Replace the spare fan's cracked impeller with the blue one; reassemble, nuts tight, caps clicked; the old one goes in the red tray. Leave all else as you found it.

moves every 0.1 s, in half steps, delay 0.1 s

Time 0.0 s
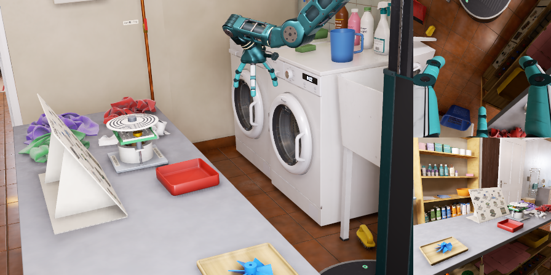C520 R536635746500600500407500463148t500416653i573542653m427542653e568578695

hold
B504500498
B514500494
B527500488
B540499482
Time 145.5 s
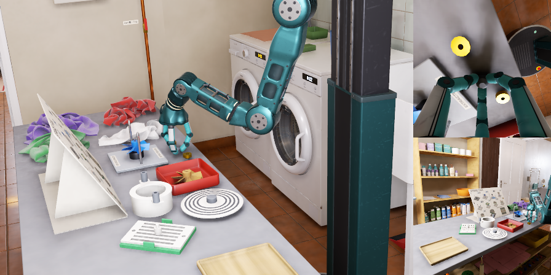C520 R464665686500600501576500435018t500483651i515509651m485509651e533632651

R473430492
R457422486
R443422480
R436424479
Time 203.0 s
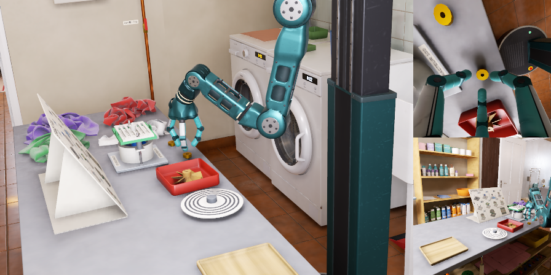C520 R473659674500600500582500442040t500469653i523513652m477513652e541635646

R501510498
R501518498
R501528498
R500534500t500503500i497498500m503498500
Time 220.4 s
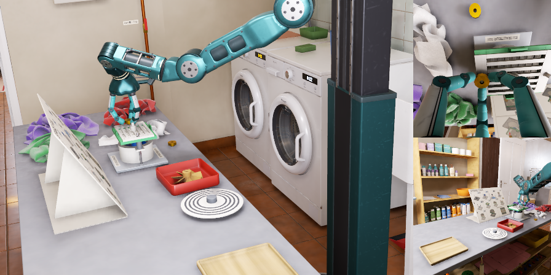C520 R425640690500600499492499400028t500476652i520511652m482511651e488598658

R502500501502396501500
R502500501500396500500t500502501i501501501m500500501
R502500501500396500500t500501500i497498499m502499500
R502500501502410501500t500506498i492495497m507496497
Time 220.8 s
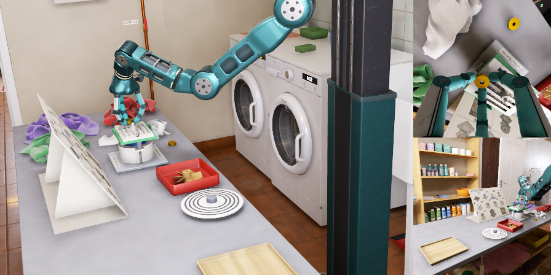C520 R426640690501600500565499424029t500477652i520512652m482511652e496607660

R502500501502452501500t500510496i486492494m513492494
R499500502499502502500
R499500502497556500500
R500500500498592499500i488493494
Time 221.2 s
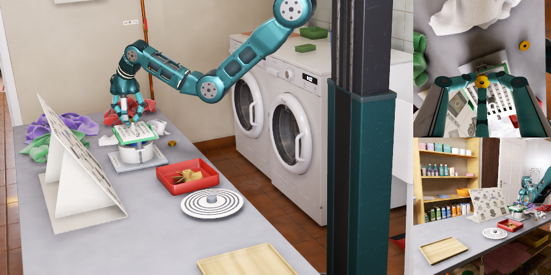C520 R426640690500600500580500440024t500479651i518510651m483510651e497608660

R500500500501606498500
R500500500501606498500
R500500500500606500500
R500500500500604500500
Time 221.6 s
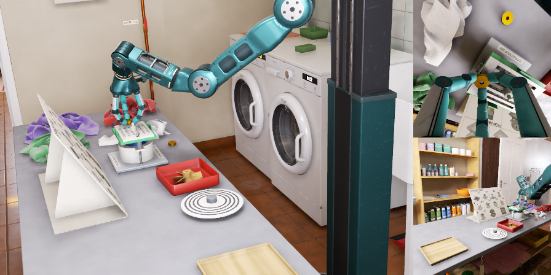C520 R426640690500600499515499401024t500479652i518510651m484509651e489599658

R500500500501598498500
R500500500501580498500t500505498i493496497m507496497
R500498500501548498500t500501500i499499500m501499500
R503498500500522500500t500499500i501500500m499500500
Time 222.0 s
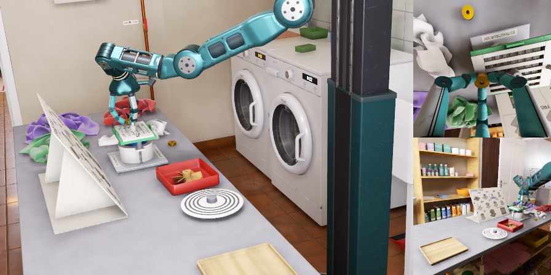C520 R425640691500600500452500412024t500479652i518510651m483510651e481583659

Rt500498500i501501500m499501500
R500500500i502501499m499501499
Rt500498500
Rt500499500
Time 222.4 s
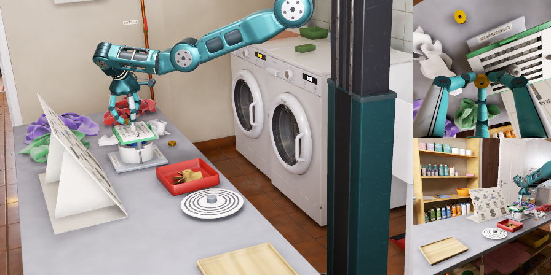C520 R426640691500600500447500415029t500477652i519511651m481511652e480583660

R500500500500486500500
R500500500500450500500
R501500498500420500500i500500501m498501501
R501500498500404500500i501500501
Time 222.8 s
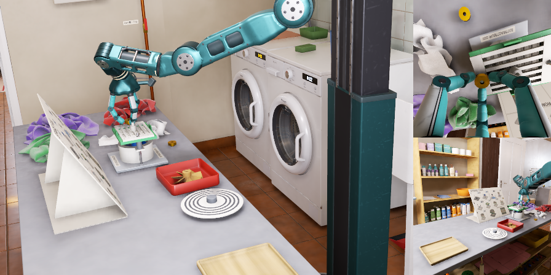C520 R426640691500600500470500405030t500476652i520512651m481511651e485593658

R500500500500398500500t500499500
R502502501500396500500
R502502501500396500500t500501501i499499501m501499501
R502500501500396500500t500501500i499499500m501499500
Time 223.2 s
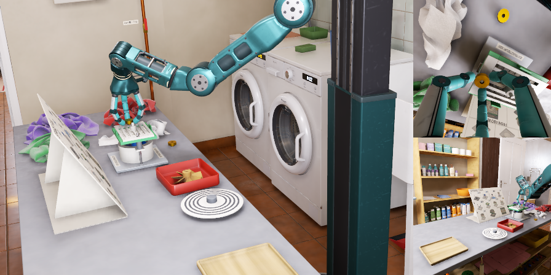C520 R426640690501600500544500410032t500475652i521512652m479512652e494605659

R502500501500402500500t500504499i494497498m506496498
R500500503500438500500t500503500i498499500m502499500
R500500503499486502500t500503499i496497498m504497498
R500500500499542502500t500506498i491495496m509495496
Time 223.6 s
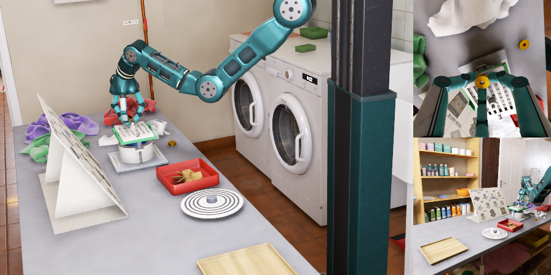C520 R426640691501600500585500448027t500478652i519511652m481511652e498608661

R500502500500584500500t500509496i487492493m513492493
R500500500500602500500t500506498i493496497m509495496
R500500500501606498500i492495497m509495496
R499500502501606498500t500508497i491495496m510494495
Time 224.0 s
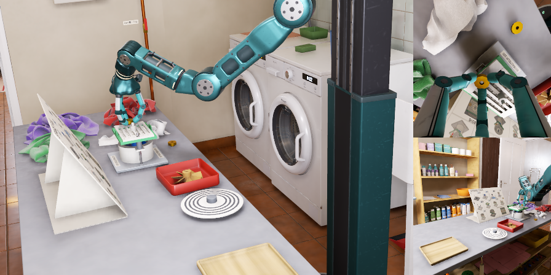C520 R426640691500600499540499408024t500479652i517510651m483510652e492603658

R499500502501604498500t500509496i490494495m512493494
R500500500500600500500
R500500500500588500500t500506497i492495496m509495496
R500498500501558498500t500502499i497498499m503498499
